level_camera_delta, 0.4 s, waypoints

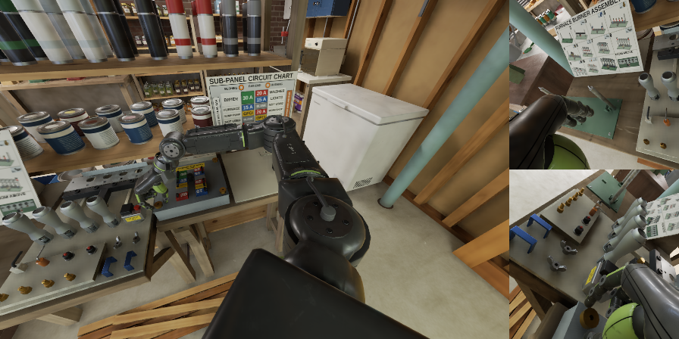R -318 448 358, 0 100 -1, -95 -1 -31, 14, tips 7 27 125, 23 67 126, 7 45 70, -10 42 62, -22 41 56. L -549 214 60, 0 100 0, 88 0 -48, 96, tips 15 12 123, 21 -106 124, 4 -106 125, -13 -107 122, -28 -104 102. Base. Head -61 40. Camera 1360, 0 64 77, 100 0 0

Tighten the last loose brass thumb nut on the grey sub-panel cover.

R500500500499499499486t503518498i501481497m500500500r500500500l500500500 L500500500 B500500500
